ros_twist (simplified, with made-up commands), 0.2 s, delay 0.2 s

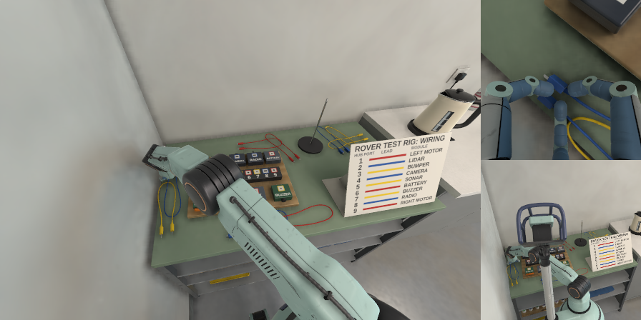R 654 400 869, 47 0 -89, -89 -2 -47, 22, tips 0 -19 133, 17 9 133, -17 9 133. Base. Camera 49 196 1554, 67 -12 -73, -18 -98 0

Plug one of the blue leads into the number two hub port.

twist: {linear: {x: 0.002, y: 0.000, z: -0.018}, angular: {x: 0.00, y: 0.00, z: 0.00}}
gripper: {position: 0.022}
thumb: {thumb_x: 0.000, thumb_y: 0.000, thumb_z: 0.000}
index: {index_x: 0.000, index_y: 0.000, index_z: 0.000}
middle: {middle_x: 0.000, middle_y: 0.000, middle_z: 0.000}
cmd_vel: {linear: {x: 0.000, y: 0.000}, angular: {z: 0.00}}
